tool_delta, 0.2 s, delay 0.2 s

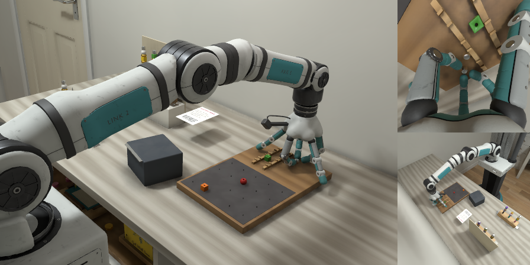R 291 598 1002, 0 100 0, 77 0 64, 22, tips 0 -19 133, 110 -35 132, 11 16 133, -11 15 133, -111 -36 131. Base. Camera 622, 2 46 89, 100 -3 0

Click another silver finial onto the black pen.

R500500500500500500489t500506500i503499496m496495500r504495500l499500499 B500500500
